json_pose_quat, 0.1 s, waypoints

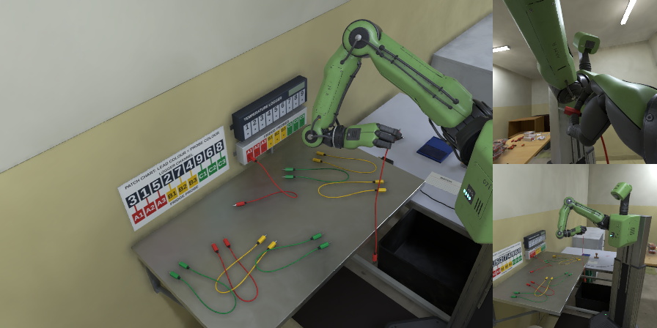R 209 -257 319, -93 12 -36, -19 67 72, 1, tips 18 35 106, 18 57 108, 7 45 62, -11 44 56. Base. Camera 640 606 1030, -2 -76 -65, -99 9 -8
{"arm": {"position": [0.209, -0.257, 0.319], "rotation": [0.496, 0.299, -0.768, -0.273], "gripper": 0.001, "thumb": [0.018, 0.035, 0.106], "index": [0.018, 0.057, 0.108], "middle": [0.007, 0.045, 0.062], "ring": [-0.011, 0.044, 0.056]}, "base": [0.000, 0.000, 0.000]}

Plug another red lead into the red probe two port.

{"arm": {"position": [0.209, -0.256, 0.342], "rotation": [0.496, 0.298, -0.768, -0.274], "thumb": [0.019, 0.046, 0.101], "index": [0.020, 0.047, 0.102], "middle": [0.006, 0.045, 0.062]}}
